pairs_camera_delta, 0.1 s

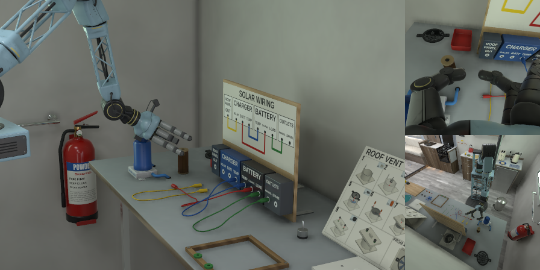R -107 20 2375, 77 44 45, 42 18 -89, 24, tips 0 -26 158, 30 123 158, 0 22 160, -30 121 160. Camera 780, 0 -97 -25

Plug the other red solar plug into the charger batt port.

position x=-5 y=+15 z=-23 rotation rx=+0.5 ry=-8.7 rz=-4.3 grip=+1 thumb thumb_x=+0 thumb_y=+0 thumb_z=+0 index index_x=+0 index_y=+2 index_z=-2 middle middle_x=+0 middle_y=+1 middle_z=+0 ring ring_x=+0 ring_y=+4 ring_z=-4
